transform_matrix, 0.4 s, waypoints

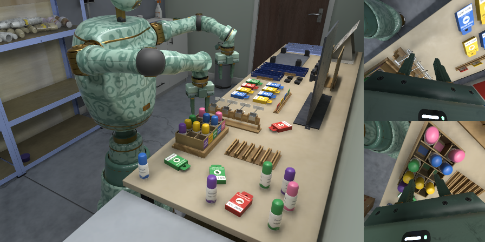R 417 11 150, 0 1 -100, 76 65 1, 50. L 410 360 189, 0 2 -100, 76 65 2, 50. Base. Camera 858 -1004 697, -41 78 -48, 89 45 -2
right matrix: -0.648 0.762 0.003 0.417 0.762 0.648 0.015 0.011 0.009 0.012 -1.000 0.150; gripper: 0.050
left matrix: -0.653 0.757 0.005 0.410 0.757 0.653 0.019 0.360 0.012 0.016 -1.000 0.189; gripper: 0.050
base: 0.000 0.000 0.000

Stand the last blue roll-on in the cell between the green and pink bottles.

right matrix: -0.641 0.767 -0.003 0.380 0.767 0.641 0.007 -0.151 0.007 0.003 -1.000 0.149
left matrix: -0.653 0.757 0.005 0.410 0.757 0.653 0.020 0.359 0.013 0.017 -1.000 0.190
